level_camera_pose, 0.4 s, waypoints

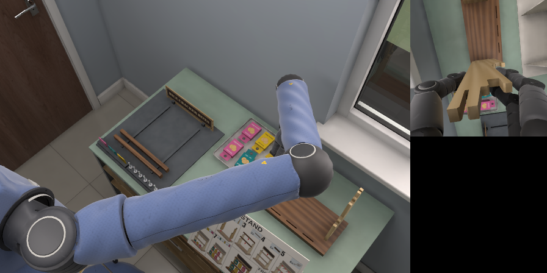R 251 1364 765, 5 99 -11, -81 -2 -58, 41, tips 0 -34 176, 15 43 179, -15 15 173. Base. Camera 1620, -4 85 53, 100 4 0
R563841441505599489419498442041t500500500i500500500m500500500 B500500500

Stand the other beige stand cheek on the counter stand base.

R563844441505599489419498442026t500521493i500468491
